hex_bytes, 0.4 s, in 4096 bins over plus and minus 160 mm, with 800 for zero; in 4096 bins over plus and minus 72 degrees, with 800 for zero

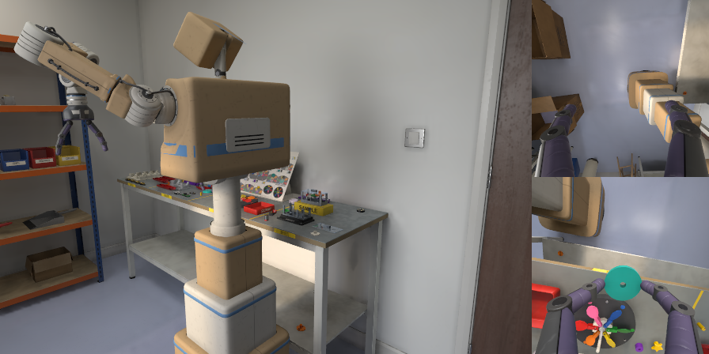R -296 391 1712, 0 100 0, -81 0 59, 51, tips 0 -30 146, 0 37 146. L -624 122 1163, 0 100 0, 70 0 72, 126, tips 0 75 146, 0 -74 147. Base. Camera 501, 0 19 98, 100 1 0

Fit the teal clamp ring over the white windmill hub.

6C47B37FD8037FE80EB658008008008008008008027FC8028008008000008008008008008008008048017FF
